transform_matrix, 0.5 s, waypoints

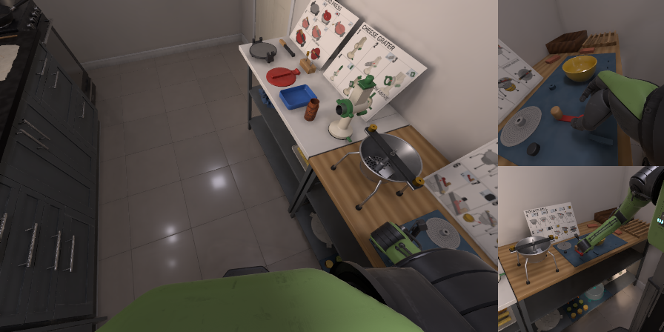R 144 -557 931, 20 -66 -73, -97 -26 -3, 26, tips 15 18 124, 15 75 125, 7 44 74, -10 40 66. Base. Camera 118 -7 1633, 52 -5 -85, -10 -99 0
matrix: 0.171 -0.965 0.197 0.144 -0.706 -0.259 -0.659 -0.557 0.688 -0.027 -0.726 0.931; gripper: 0.026; thumb: 0.015 0.018 0.124; index: 0.015 0.075 0.125; middle: 0.007 0.044 0.074; ring: -0.010 0.040 0.066
base: 0.000 0.000 0.000

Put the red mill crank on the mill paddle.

matrix: 0.020 -1.000 0.018 0.143 -0.742 -0.026 -0.669 -0.557 0.670 0.000 -0.743 0.882
